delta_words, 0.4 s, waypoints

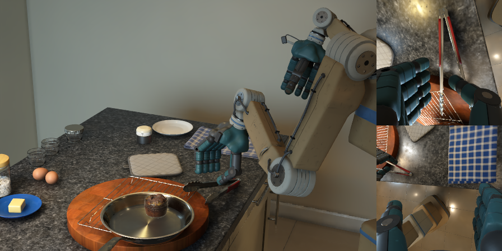R 389 627 2018, -38 91 -18, 28 30 91, 156, tips 0 -96 181, 43 93 184, 14 93 184, -14 93 184, -43 93 184. L 101 816 1707, -36 93 6, 63 29 -72, 39, tips 0 34 180, 43 -31 183, 14 -31 183, -14 -31 183, -43 -31 183. Camera 908, 1 36 93, 100 -2 0

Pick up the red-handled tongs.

R right 0 tipaway 0 L left 12 down 23 near 1 tipaway 0 close 12t500493499i500505500m500505500r500505500l500505500
